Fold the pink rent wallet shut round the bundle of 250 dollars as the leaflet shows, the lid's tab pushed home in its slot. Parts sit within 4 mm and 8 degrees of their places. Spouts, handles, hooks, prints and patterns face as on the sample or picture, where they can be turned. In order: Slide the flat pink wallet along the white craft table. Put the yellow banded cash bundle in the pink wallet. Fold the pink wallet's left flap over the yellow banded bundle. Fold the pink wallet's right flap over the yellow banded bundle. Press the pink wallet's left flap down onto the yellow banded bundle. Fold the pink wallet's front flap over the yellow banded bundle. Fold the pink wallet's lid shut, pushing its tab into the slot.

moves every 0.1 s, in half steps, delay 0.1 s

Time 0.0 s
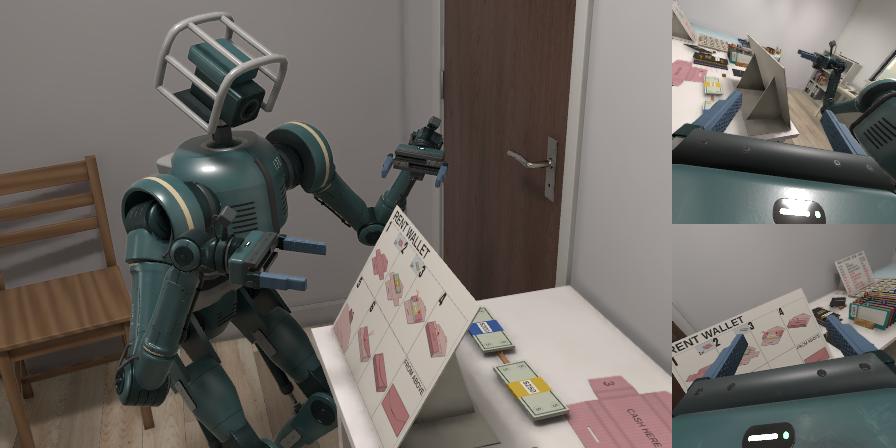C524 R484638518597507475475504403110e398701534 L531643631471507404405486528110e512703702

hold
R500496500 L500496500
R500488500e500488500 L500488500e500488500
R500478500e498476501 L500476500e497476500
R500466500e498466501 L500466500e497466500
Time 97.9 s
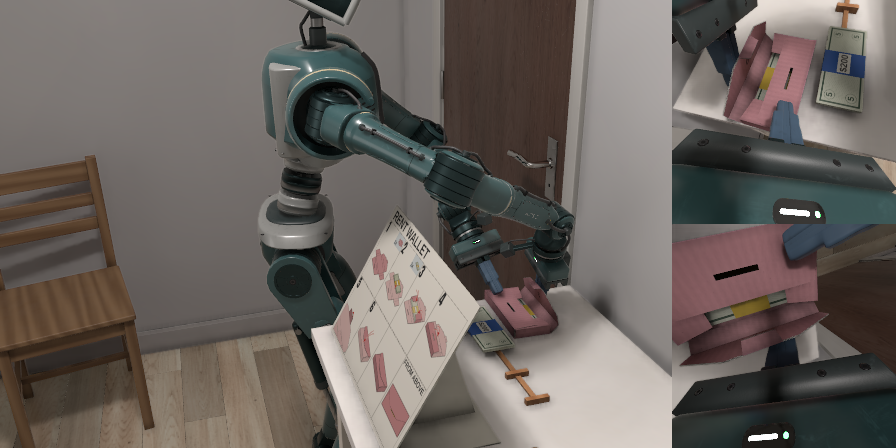C524 R596704597499596529482471594000e543613546 L575700599534566433406519471000e550647709

R484494498
R486496498e496490494
R490498496
R494498498
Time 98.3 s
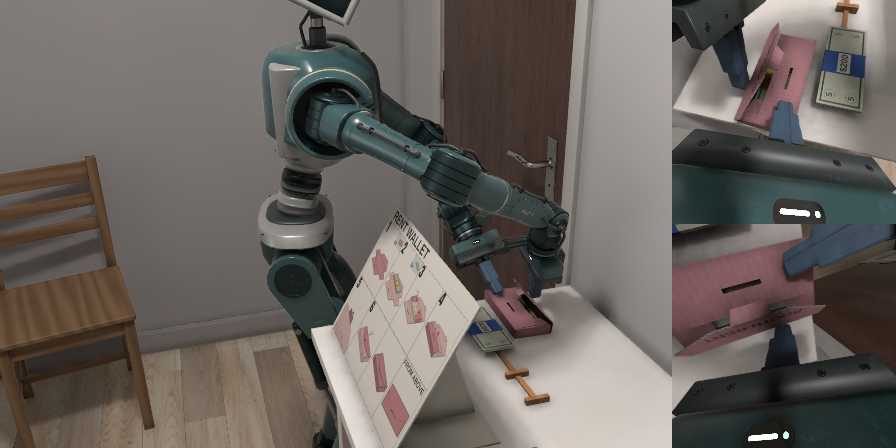C524 R594703597499596529482471594000e541611544 L575700599534566433406519471000e550647709

R496494498
R500490496
R500488488494500500500
R499490478486500498500
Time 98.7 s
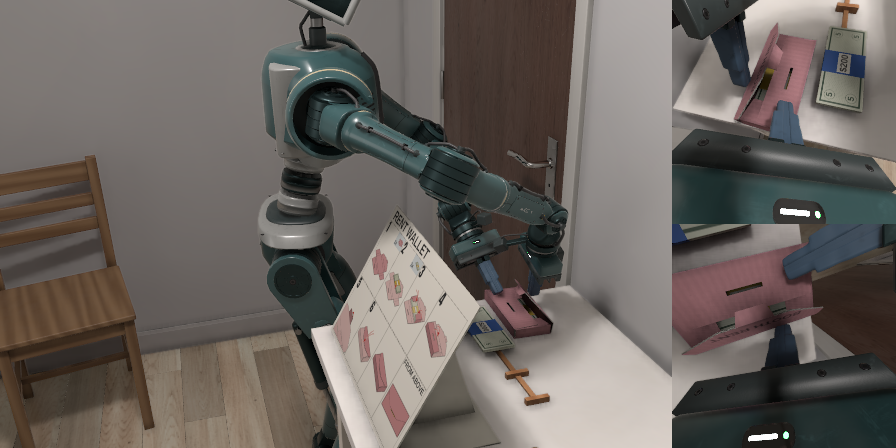C524 R593700596499596527482473594000e541610543 L575700599534566433406519471000e550647709

R493494470484500498500 L500520506
R487498468484500498500 L500518506
R483504468484500498500
R481510471484500498500
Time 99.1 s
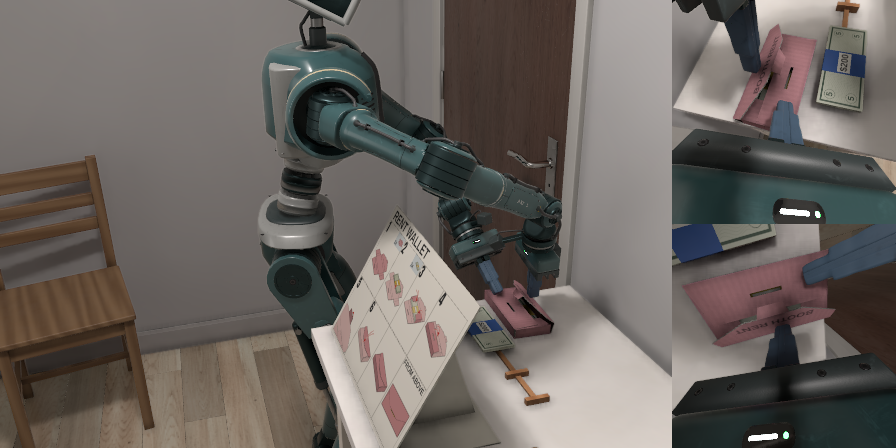C524 R590700589501599515481485597000e539607541 L575700599534567434406518471000e550647709

R489508482490500500500
hold
hold
hold
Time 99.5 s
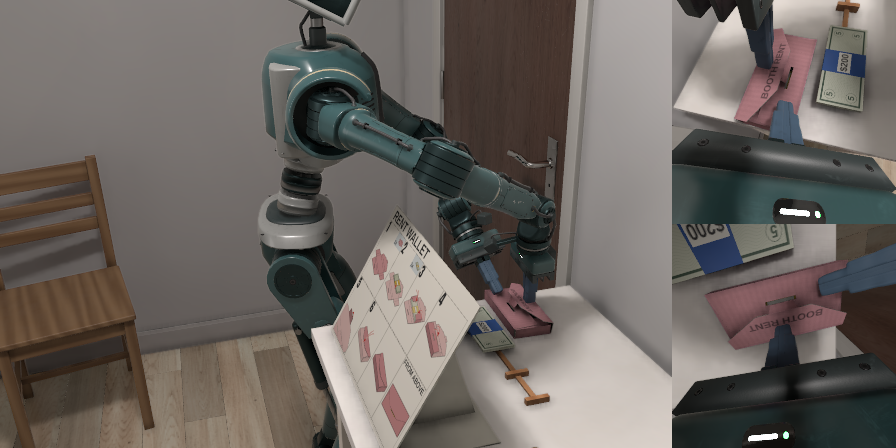C524 R589700587501599511481489598000e538607540 L575700599534567434406518471000e550647709

R500504498
R498506496500502500500
R498508496
hold
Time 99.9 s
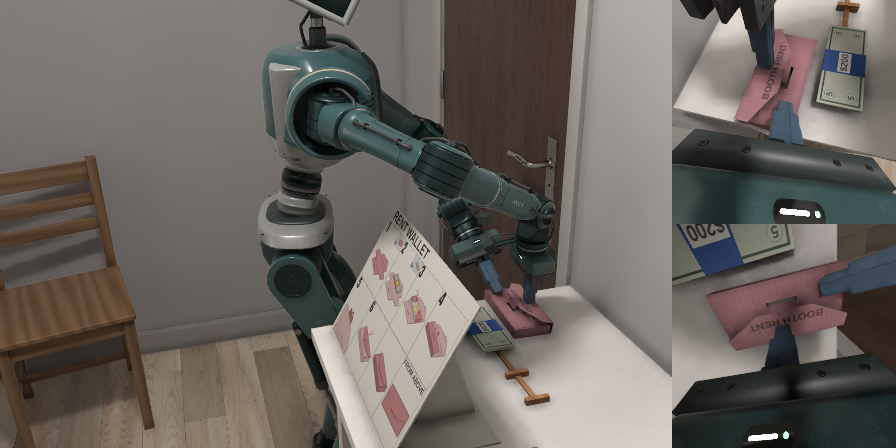C524 R588701587502599511482489598000e538607540 L575700599534567434406519471000e550647709

R500504498
hold
hold
hold
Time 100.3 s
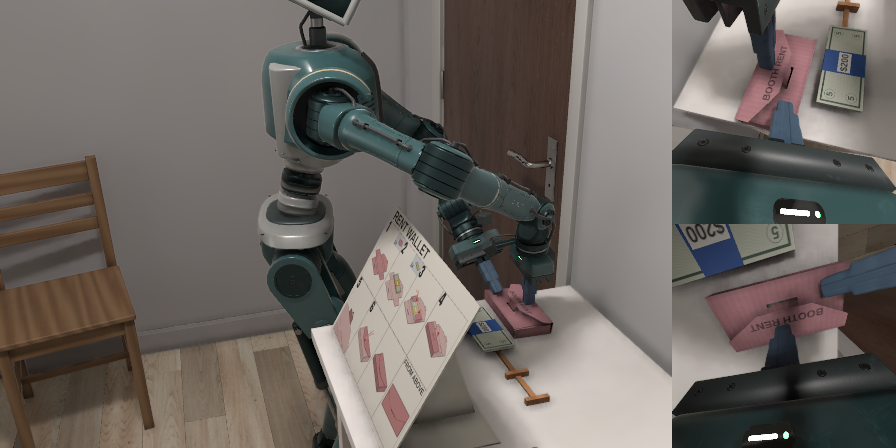C524 R588701587502599511482489598000e538607540 L575700599534567434406518471000e550647709

R500502498
R498502498
R498504498
hold
R500506498
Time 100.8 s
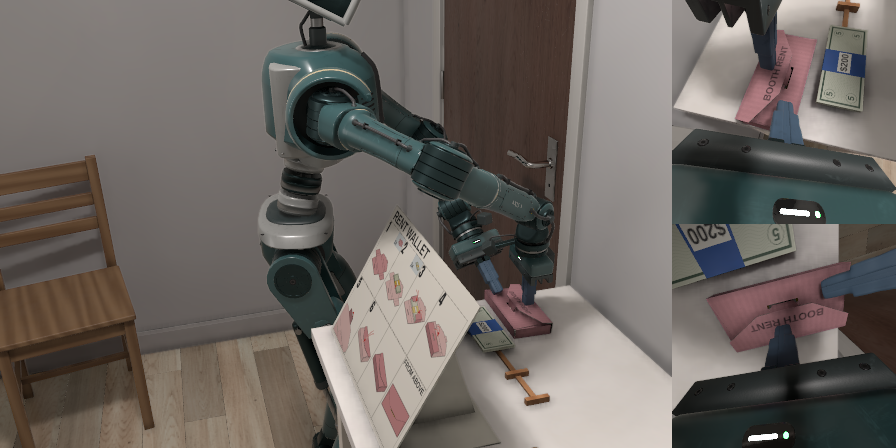C524 R588701586502599511482490598000e537607540 L575700599534567434406519471000e550647709

R498508498
hold
hold
hold
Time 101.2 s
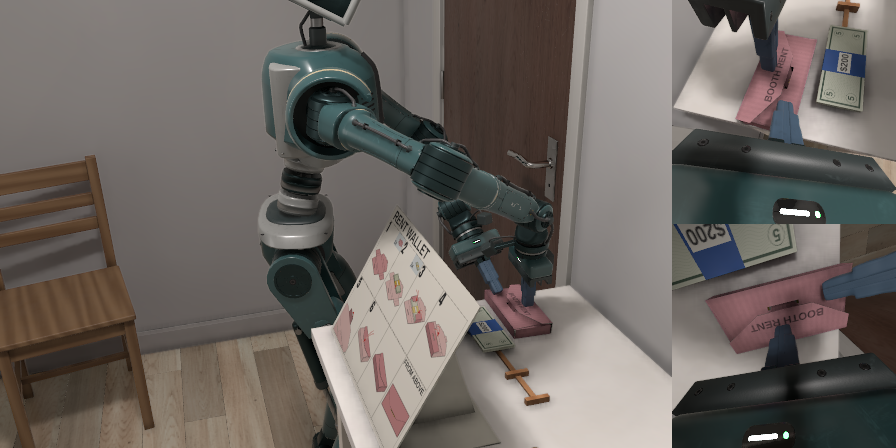C524 R588702586502599511482489598000e537608540 L575700599534567434406518471000e550647709

R496506498
R494510498
R496512498
R498510498
R498504498
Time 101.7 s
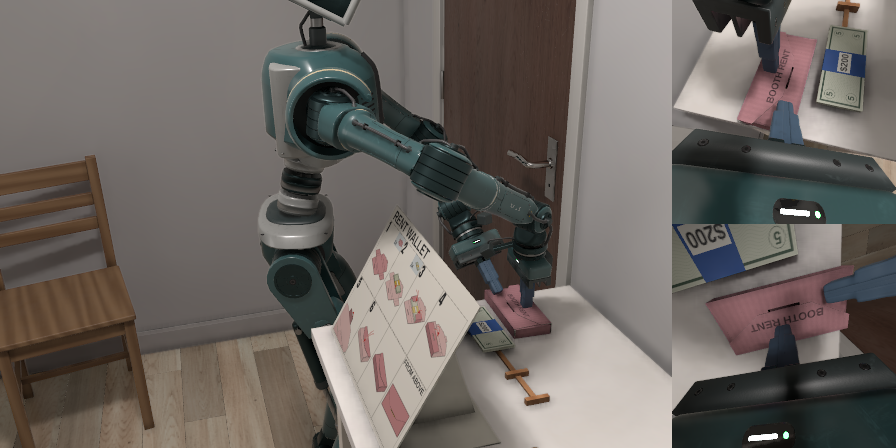C524 R587703586502599511482490598000e537608540 L575700599534567434406519471000e550647709

R496496498
R494490498e500488498
R494488498e494488494
R494494500e492496494
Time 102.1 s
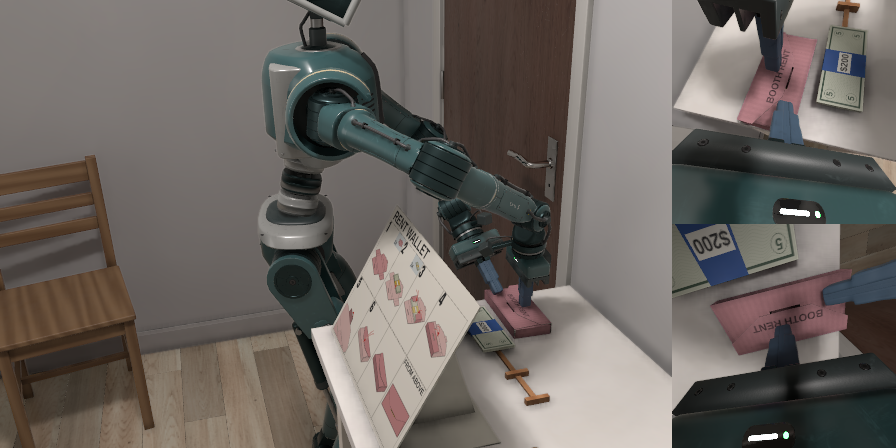C524 R586701586502599511482490598000e536606539 L575700599534567434406519471000e551647709

R492502498e494500496
R496510498e500500500
R500516500
R502516500
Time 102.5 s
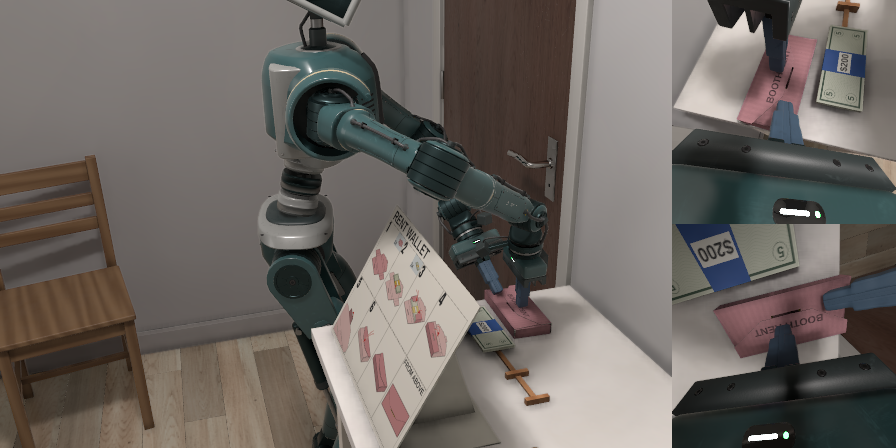C524 R585703586502599511482490598000e536607539 L575700599534567434406518471000e551647709

R500516500
R500514500
hold
R500504500
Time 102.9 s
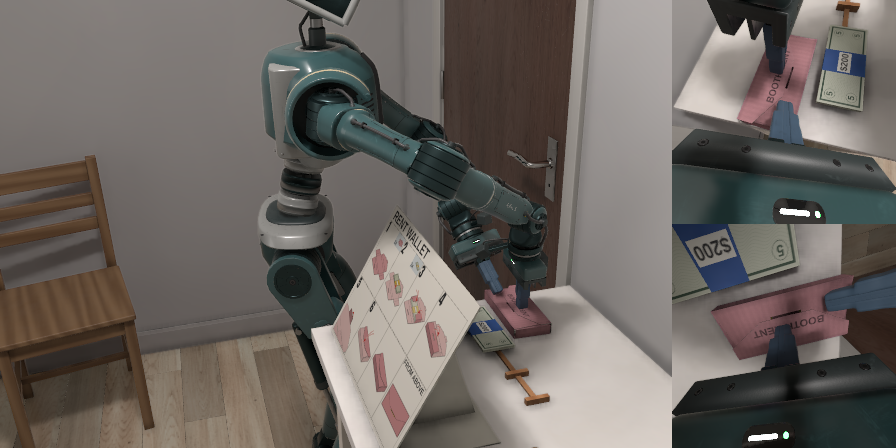C524 R585703586502599511482490598000e536607539 L575700599534567434406519471000e551647709

R500494500
R500486500
R500480500
hold
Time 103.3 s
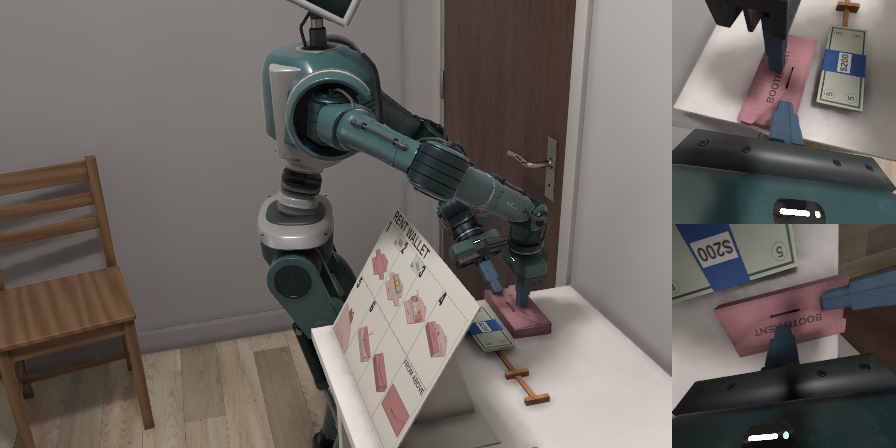C524 R584700586502599511482490598000e535606538 L575700599534567434406519471000e551647709

R502496498
hold
hold
hold
R506486502508504502520 L500508502
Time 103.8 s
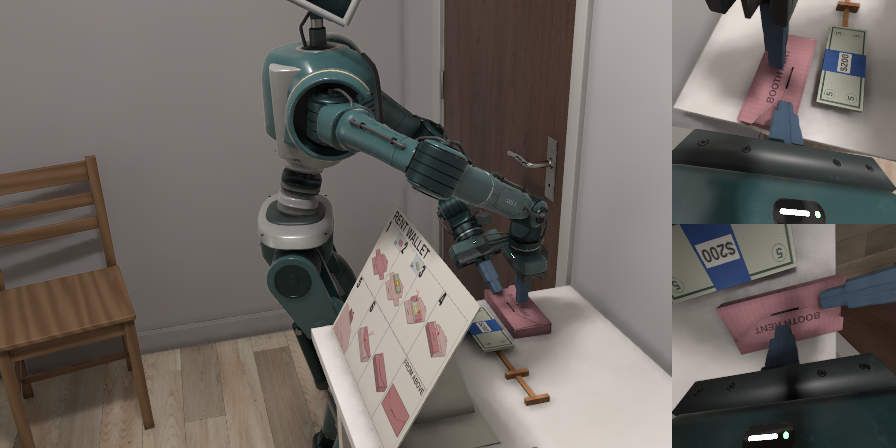C524 R584699586502599511482490598000e535606538 L575700599534567434406519471000e551647709

R510470502516508504540 L498498502504498502518
R512458500520510505540 L490478508e510486508
R514452498524512505540 L480460517502500500540
R516450496526514505540 L469450533504502498540
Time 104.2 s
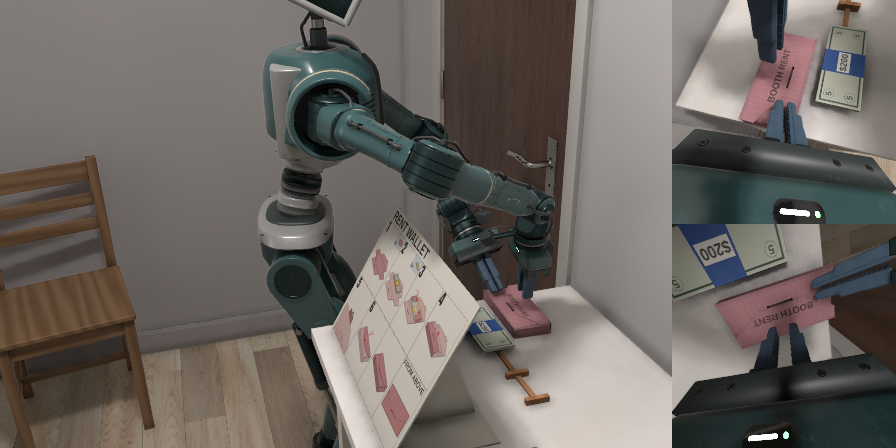C524 R587692586500597523489477597025e531604535 L574696600534568435406518470014e552645711

R514452494524512507540 L465450543506502496540
R512460496520510505540 L469460539506502496540
R510472498516508502532 L475472529504502496540
R504486498 L488486516502502498535
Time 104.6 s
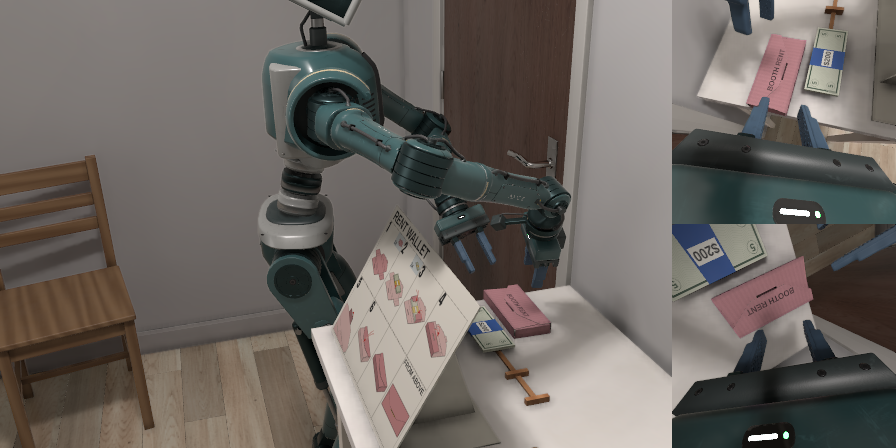C524 R590682585499592539498461592061e527603533 L567687609535570437406522473050e554643719

L496498506
hold
hold
hold
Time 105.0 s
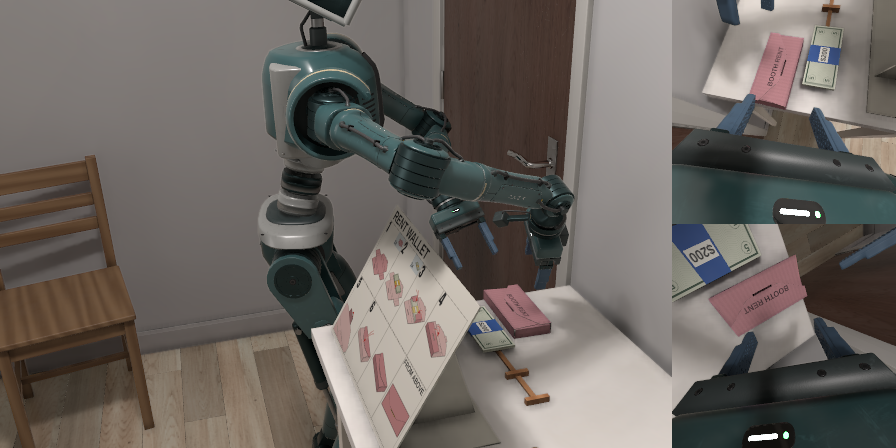C524 R590681585499591541499459591080e527603533 L566686610535570437406523473080e554643720

hold
R500502502 L498500498
R498502502
L498500500
hold
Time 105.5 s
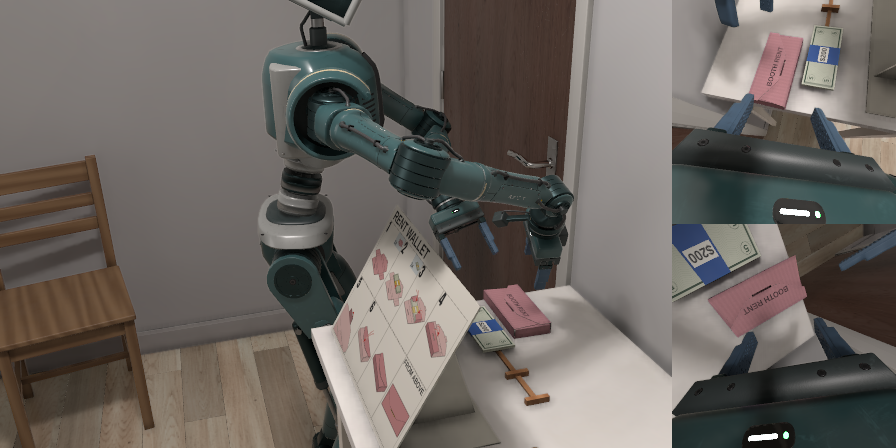C524 R590681585499591541499459591080e527603533 L565685610535570437406523473080e554643719

L500500500
hold
hold
hold
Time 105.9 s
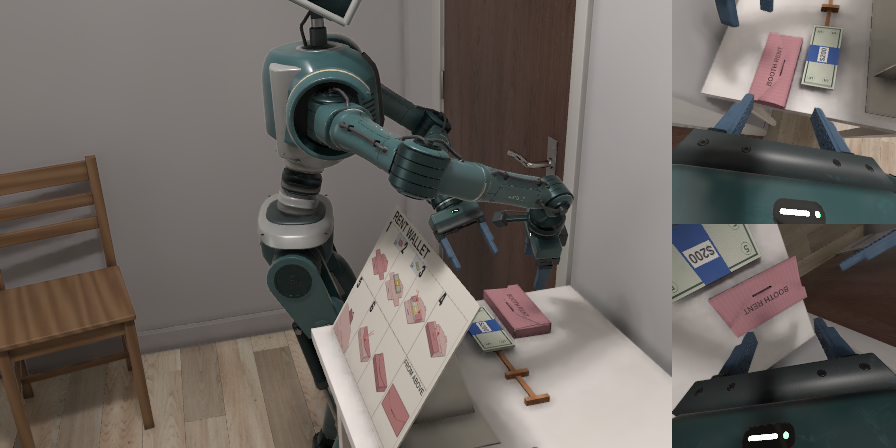C524 R590681585499591541499459591080e527603533 L565686610535570437406523473080e554643720

hold
hold
hold
hold
